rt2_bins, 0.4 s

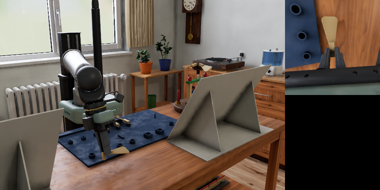R 738 -299 54, 25 6 -97, 97 3 25, 11. Base. Camera 1387 -678 431, -75 61 -26, 63 77 -1

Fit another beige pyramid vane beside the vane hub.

0 131 205 169 145 138 82 255 128 128 128
